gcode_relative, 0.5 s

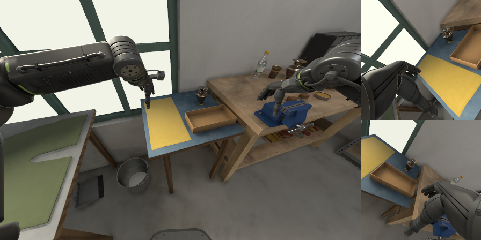R 475 -329 282, 0 0 -100, 100 0 0, 81, tips 13 -10 103, 18 89 104, 3 90 105, -11 90 102, -24 88 86. L 540 103 279, 0 0 -100, -100 0 0, 81, tips 13 10 103, 18 -89 104, 3 -90 105, -11 -90 102, -24 -88 86. Base. Camera 133 -1 542, 73 -3 -68, -4 -100 0

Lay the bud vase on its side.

T1 G91 G1 X1.4 Y-0.6 Z-0.8
T2 G91 G1 X1.4 Y-0.6 Z-0.7
M100 (base) 62.7 -58.2 4.9
